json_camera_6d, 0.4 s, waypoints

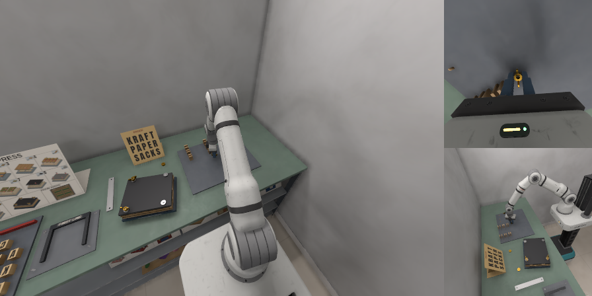R -51 45 1001, 4 70 71, 0 71 -70, 17. Base. Camera 1644, 0 -70 -71
{"arm": {"position": [-0.051, 0.045, 1.001], "rotation": [0.999, -0.025, -0.031, -0.004, 0.715, -0.699], "gripper": 0.017}, "base": [0.000, 0.000, 0.000]}

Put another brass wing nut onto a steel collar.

{"arm": {"position": [-0.175, 0.066, 0.895], "rotation": [0.999, -0.031, -0.026, 0.004, 0.715, -0.699], "gripper": 0.009}, "base": [0.000, 0.000, 0.000]}
